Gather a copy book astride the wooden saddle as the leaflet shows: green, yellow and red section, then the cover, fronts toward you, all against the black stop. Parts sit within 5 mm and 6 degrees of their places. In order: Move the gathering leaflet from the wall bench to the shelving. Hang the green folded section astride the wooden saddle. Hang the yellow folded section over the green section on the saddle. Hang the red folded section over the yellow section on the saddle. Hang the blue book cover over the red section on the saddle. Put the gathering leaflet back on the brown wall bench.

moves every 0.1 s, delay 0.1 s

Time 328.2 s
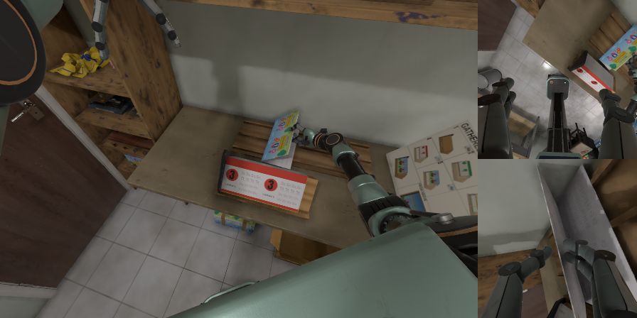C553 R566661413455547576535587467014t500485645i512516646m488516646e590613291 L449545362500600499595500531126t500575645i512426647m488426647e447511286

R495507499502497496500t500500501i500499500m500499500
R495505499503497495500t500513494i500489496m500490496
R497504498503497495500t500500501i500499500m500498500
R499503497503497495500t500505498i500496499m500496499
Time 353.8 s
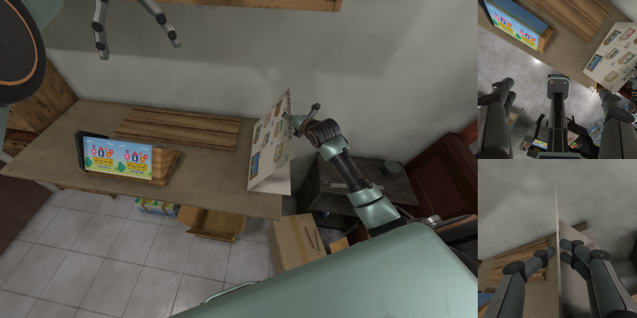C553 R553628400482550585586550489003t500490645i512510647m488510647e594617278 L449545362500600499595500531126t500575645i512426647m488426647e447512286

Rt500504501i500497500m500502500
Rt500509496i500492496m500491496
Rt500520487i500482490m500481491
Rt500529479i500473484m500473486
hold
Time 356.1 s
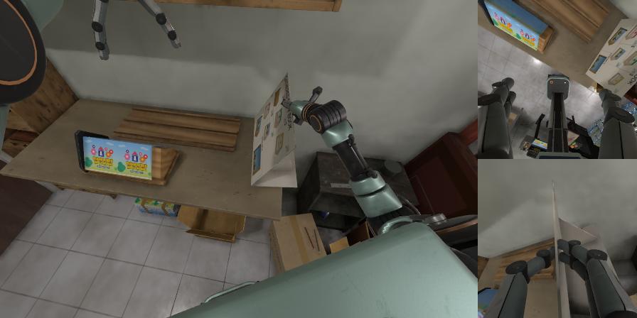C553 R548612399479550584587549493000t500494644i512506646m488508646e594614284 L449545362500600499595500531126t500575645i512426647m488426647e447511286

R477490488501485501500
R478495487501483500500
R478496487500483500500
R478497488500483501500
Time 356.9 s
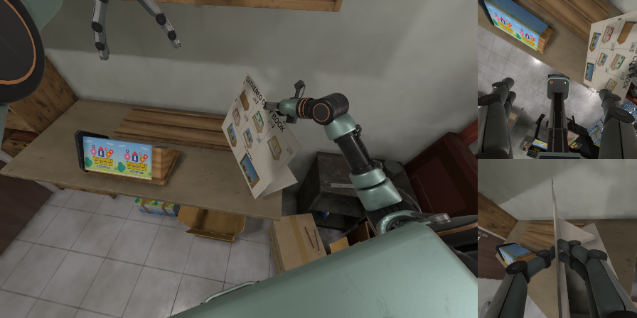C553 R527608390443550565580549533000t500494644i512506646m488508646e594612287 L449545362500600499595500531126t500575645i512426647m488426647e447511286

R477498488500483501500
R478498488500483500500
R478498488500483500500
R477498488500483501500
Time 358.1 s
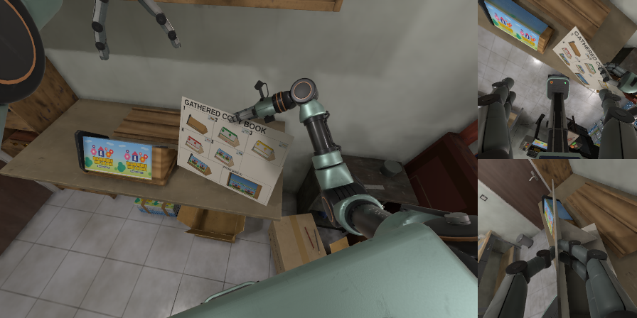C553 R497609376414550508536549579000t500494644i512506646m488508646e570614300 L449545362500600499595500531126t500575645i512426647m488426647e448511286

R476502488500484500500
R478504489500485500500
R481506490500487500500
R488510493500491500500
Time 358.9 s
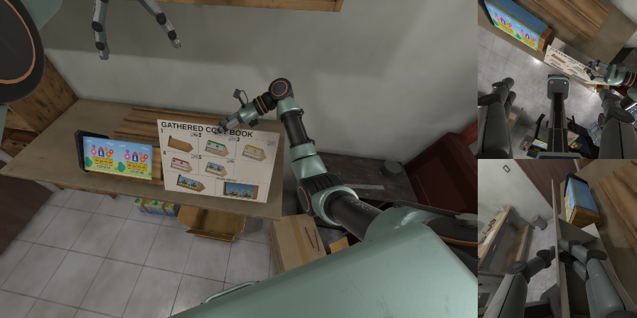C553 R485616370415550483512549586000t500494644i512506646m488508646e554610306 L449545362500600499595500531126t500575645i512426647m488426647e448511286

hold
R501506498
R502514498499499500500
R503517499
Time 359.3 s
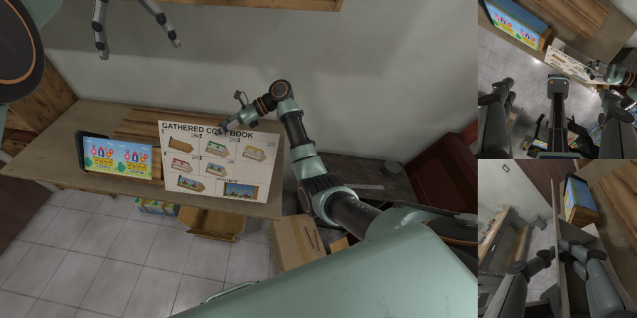C553 R486618370415550483512549586000t500494644i512506646m488508646e555610305 L449545362500600499595500531126t500575645i512426647m488426647e448511286

R503514500
R502511502
R501507504
R501505506
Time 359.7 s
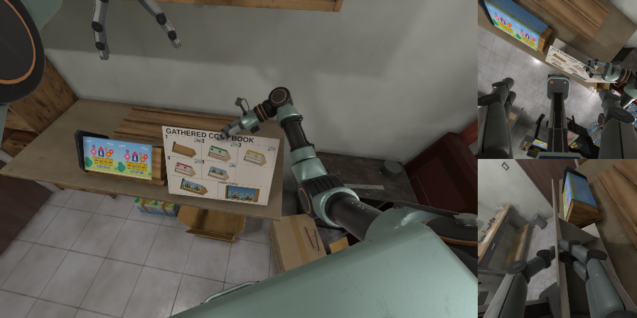C553 R487624371415550482511550586000t500494644i512506646m488508646e555611305 L449545362500600499595500531126t500575645i512426647m488426647e448511286

R501504506
R501503506
R501503505
R501503505
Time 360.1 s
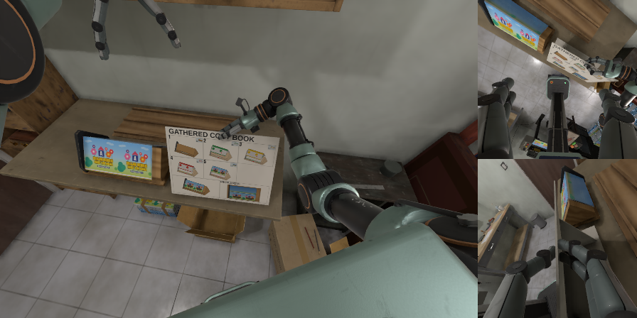C553 R487627374415550482511550586000t500494644i512507646m488508646e555609307 L449545362500600499595500531126t500575645i512426647m488426647e448511286

R500502505
R500500502501499500500
hold
hold
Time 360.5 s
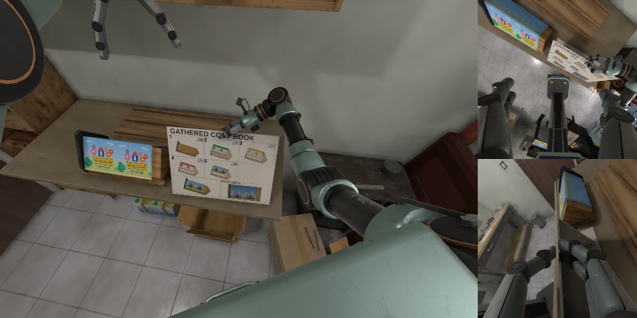C553 R488628376415550482511550586000t500493644i512507646m488507646e554607309 L449545362500600499595500531126t500575645i512426647m488426647e448511286

hold
hold
R500499498
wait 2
R499500498t500515491i500487494m500487494
Rt500499500i500499500m500499500
Rt500499500i500501500m500501500
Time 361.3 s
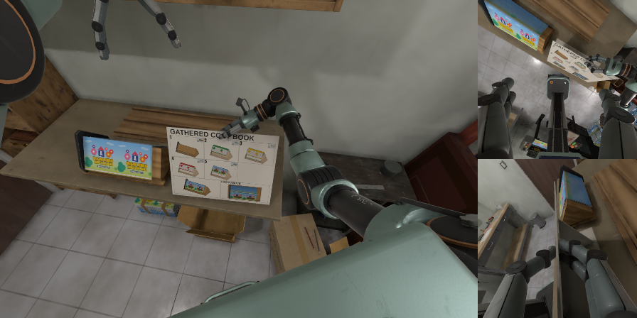C553 R488628376415550482511550586000t500492644i512507646m488507646e554607309 L449545362500600499595500531126t500575645i512426647m488426647e448511286

R500498498t500498500i500503500m500503500
Rt500498500i500504500m500504500
Rt500492500i500508500m500508500
Rt500484500i500518499m500518499
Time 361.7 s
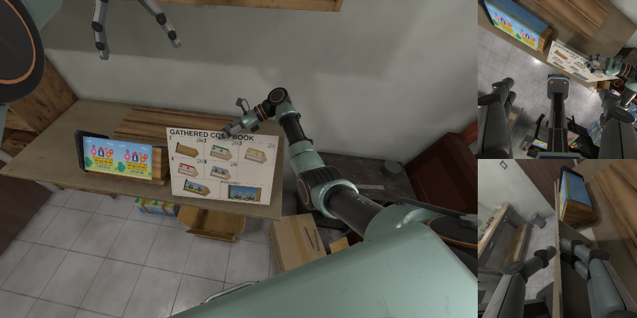C553 R488628376415550482510550586005t500489645i512511647m488511647e554607309 L449545362500600499595500531126t500575645i512426647m488426647e448511286

Rt500477500i500523499m500523499
Ri500517500m500517500
hold
Rt500496500
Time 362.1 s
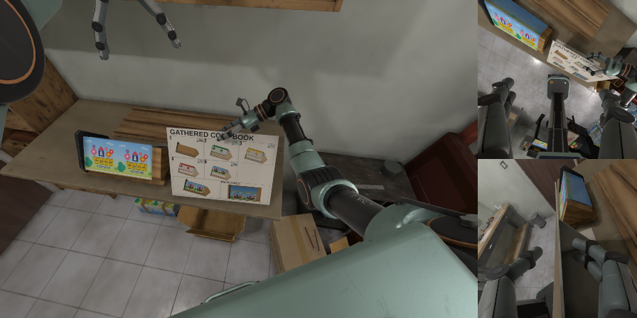C553 R488628376415550482510550586048t500467645i512532646m488533646e554607309 L449545362500600499595500531126t500575645i512426647m488426647e448511286

hold
R501495500
R503489503
R505483507
R506480508
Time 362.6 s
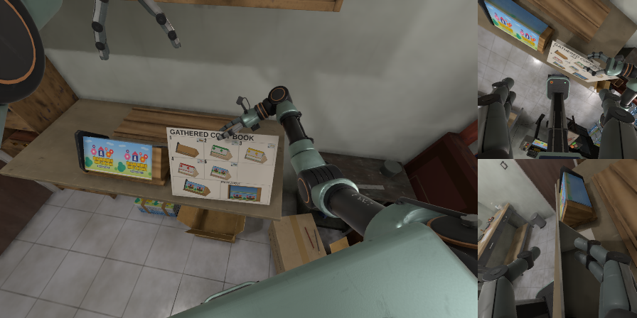C553 R488626377415550482510549586052t500465645i512534646m488534646e554606310 L449545362500600499595500531126t500575645i512426647m488426647e448511286

R507478507t500491500i500509500m500509500
R509476505t500485500i500515500m500515500
R511472501t500493500i500507500m500507500
R514468493t500491500i500510500m500510500
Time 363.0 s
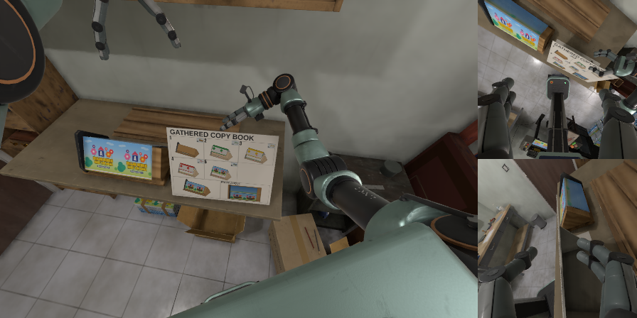C553 R492617381415550482511549586067t500457645i512541647m488541647e556602314 L449545362500600499595500531126t500575645i512426647m488426647e448511286

R515469485t500485500i500515500m500515500
R513472475t500478500i500522500m500522500
R510477470t500480501i500523500m500523500
R508480470
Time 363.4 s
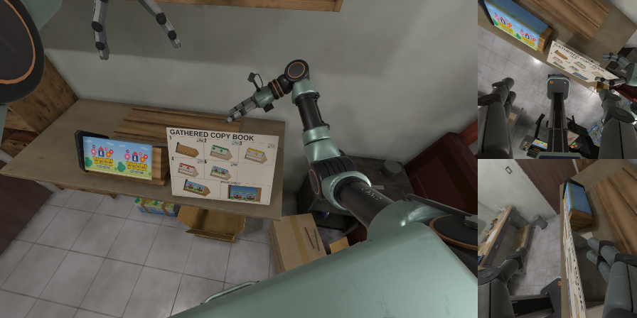C553 R498605375415550482511549586102t500440646i512559647m488559647e562603312 L449545362500600499595500531126t500575645i512426647m488426647e448511286

R507484475t500495500
R505488482t500496499
R502492490
R500496495
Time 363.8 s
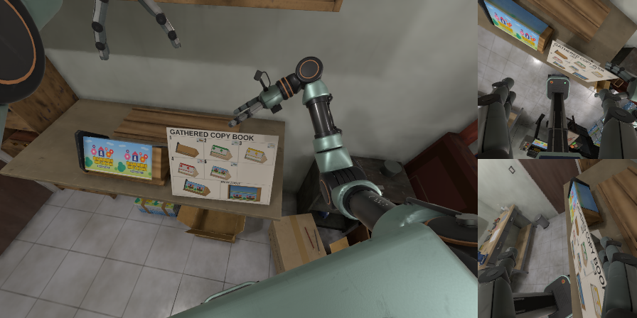C553 R501598365415550482511549586126t500427646i512574647m488574647e569607308 L449545362500600499595500531126t500575645i512426647m488426647e448511286

hold
hold
hold
hold
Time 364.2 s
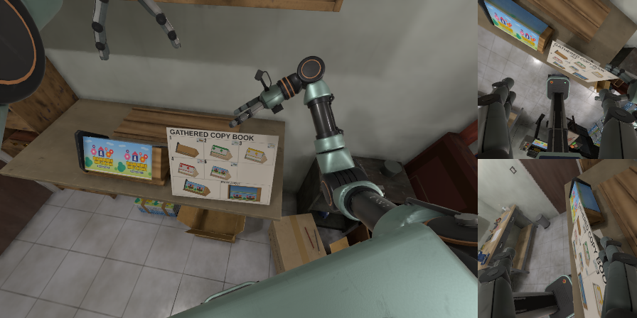C553 R501597364415550482510550586126t500425645i512574647m488574647e569607308 L449545362500600499595500531126t500575645i512426647m488426647e448511286

hold
hold
hold
hold
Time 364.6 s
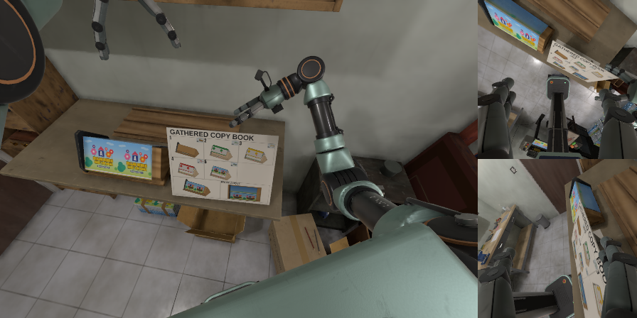C553 R501597364415550481510550586126t500425645i512574647m488574647e569607308 L449545362500600499595500531126t500575645i512426647m488426647e448511286

done
